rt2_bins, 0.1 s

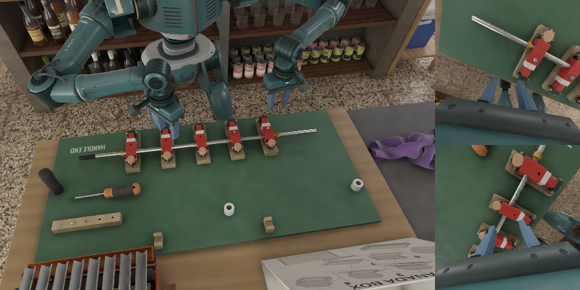R 390 -198 944, 0 1 -100, -92 -40 -1, 48. L 420 168 928, -1 0 -100, -9 -100 0, 38. Base. Camera 1008 -329 1655, -56 26 -79, 43 90 0

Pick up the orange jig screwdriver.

0 128 128 128 128 128 128 144 128 128 128 128 128 128 166 126 123 127
